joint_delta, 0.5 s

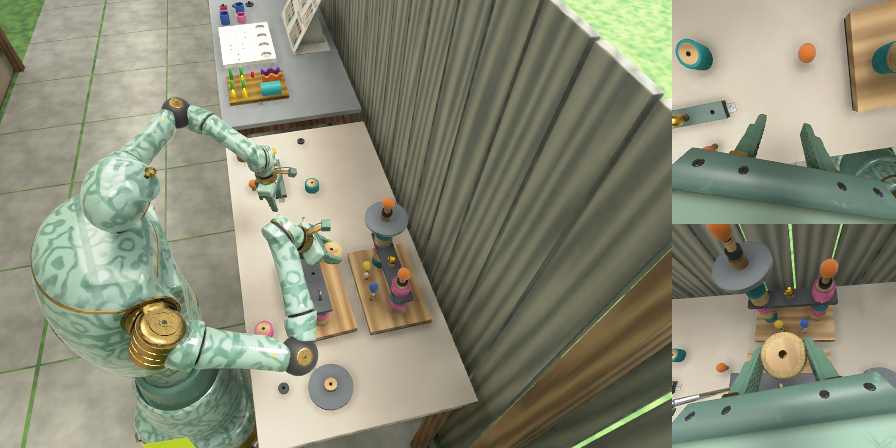R joints 68 26 -51 120 88 -143 118, 538 -128 286, 65 -3 -76, -5 -100 0, 54. L joints 104 47 -111 105 106 -79 42, 508 228 147, 14 -5 -99, -63 -78 -5, 48. Torso joints 306. Base. Camera 220 -763 1309, 29 55 -79, 89 -46 0

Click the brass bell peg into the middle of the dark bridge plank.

R674395418438610541504487 L467588505379477561491500 B500500500
